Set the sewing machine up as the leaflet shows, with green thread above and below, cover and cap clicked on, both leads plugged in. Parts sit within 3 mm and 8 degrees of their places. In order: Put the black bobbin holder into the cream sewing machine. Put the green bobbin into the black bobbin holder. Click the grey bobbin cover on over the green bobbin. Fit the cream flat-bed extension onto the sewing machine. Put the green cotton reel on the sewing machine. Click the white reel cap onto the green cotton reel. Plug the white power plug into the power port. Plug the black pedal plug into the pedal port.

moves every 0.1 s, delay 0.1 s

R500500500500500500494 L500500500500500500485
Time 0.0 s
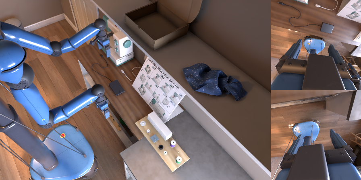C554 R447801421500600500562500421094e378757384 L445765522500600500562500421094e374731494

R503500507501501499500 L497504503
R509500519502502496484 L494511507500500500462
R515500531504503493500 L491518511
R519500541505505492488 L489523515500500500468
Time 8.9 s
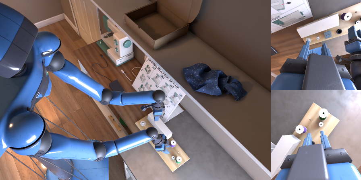C554 R552832369549587491482500402033e450771344 L533804414500600500508500400043e455762425

R519499485500504500500
R522499483500505500494
R519500485500505500500
R514499489500503500500
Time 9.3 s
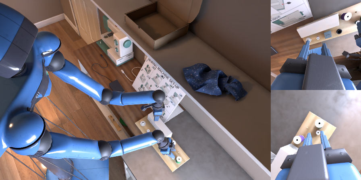C554 R561832362549587488475500403027e457766344 L533804414500600500508500400043e455762425

R507499495
hold
R499499500
hold
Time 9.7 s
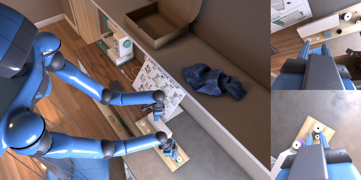C554 R564832360548587487474500403027e462762344 L533804414500600500508500400043e455762425

hold
hold
R500508500
R500517500
R500520500
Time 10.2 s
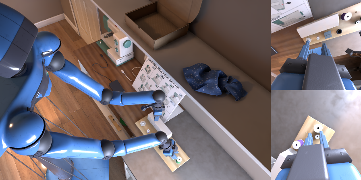C554 R564833360548587487474500403027e462762344 L533804414500600500508500400043e455762425

R500520500
R499518500
R496524499
R495525499
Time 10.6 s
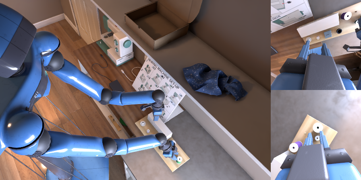C554 R565838360551585486474500403027e466758345 L532804414501600500508500400043e455762425

hold
hold
hold
R495516499
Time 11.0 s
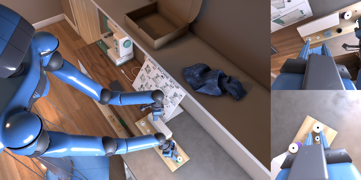C554 R565838360552584484473499404028e466758346 L531804414501600500508500400043e455762425

R495508499
R498498499
R498489499
R497481499502502502500
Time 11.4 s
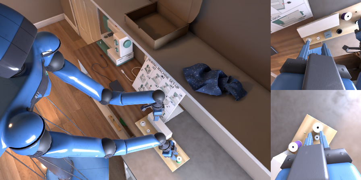C554 R564838360549586485474499404027e463761345 L533805414500600500508500400043e455762425

R493479498501505501500
R489483497501509500500
R486491496500512500500
R486495495500513500500
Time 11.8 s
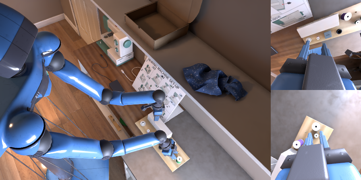C554 R562830359547587483466500406027e459764344 L533804414500600500508500400043e455762425

R488495495500513499500
R489496496500510500500
R491496497500507500500
R494498498500504500500
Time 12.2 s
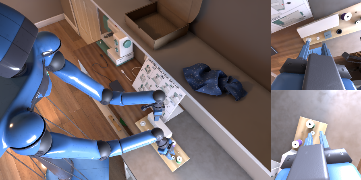C554 R557828357544586476451501413027e456767344 L533805414500600500508500400043e455762425

hold
hold
hold
hold
